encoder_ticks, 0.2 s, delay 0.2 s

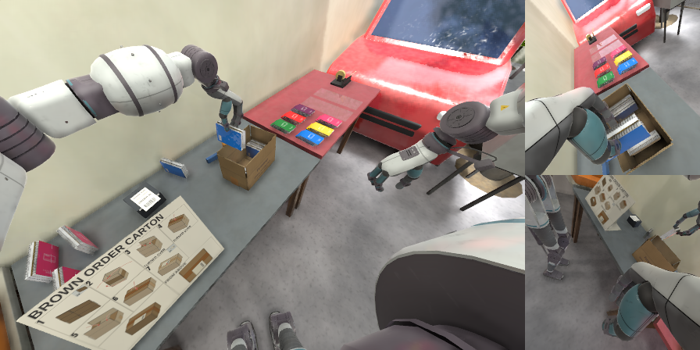R joints 6 124 -39 123 -39 30 94, 347 -529 271, -7 -24 -97, 36 90 -25, 37, tips 21 29 153, 29 86 154, 6 86 154. L joints 95 24 -88 83 82 -66 11, 747 -45 321, -17 17 -97, -64 73 23, 25, tips 22 -37 152, 29 -82 154, 6 -82 154. Torso joints 556. Base. Head -14 52. Camera 118 -19 770, 60 -15 -78, -25 -97 0
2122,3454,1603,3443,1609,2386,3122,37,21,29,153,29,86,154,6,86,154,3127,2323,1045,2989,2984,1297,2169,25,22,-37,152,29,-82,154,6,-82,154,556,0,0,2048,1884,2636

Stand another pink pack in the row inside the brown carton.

2123,3456,1602,3447,1609,2384,3123,37,22,29,153,29,86,154,6,87,154,3128,2269,1032,2957,2959,1286,2229,10,24,-55,147,29,-68,150,6,-77,152,557,0,0,2048,1883,2636
